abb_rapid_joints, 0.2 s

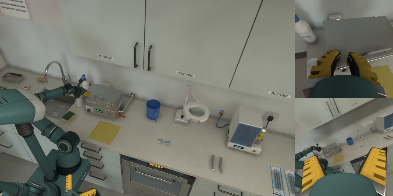R joints 3 -9 -4 119 66 83 83, 382 -116 505, 8 99 -7, 97 -9 -24, 87. L joints 5 -67 -69 116 -79 32 13, -103 687 225, 25 70 -67, 94 -34 0, 19. Torso joints 169. Camera 758 -466 1446, -20 70 -68, 95 31 4
T_ROB_R: MoveAbsJ [2.6,-8.9,-3.7,119.3,66.4,82.9,83.2], vmax, fine, tool0;
T_ROB_R: g_MoveTo 87.0;
T_ROB_L: MoveAbsJ [5.1,-67.1,-69.4,115.7,-79.4,32.0,13.4], vmax, fine, tool0;
T_ROB_L: g_MoveTo 18.7;
Set_torso [169.4];

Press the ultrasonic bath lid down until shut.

T_ROB_R: MoveAbsJ [2.6,-8.9,-3.6,119.3,66.4,82.7,83.2], vmax, fine, tool0;
T_ROB_L: MoveAbsJ [9.4,-68.2,-63.6,115.8,-72.5,36.9,8.0], vmax, fine, tool0;
T_ROB_L: g_MoveTo 58.7;
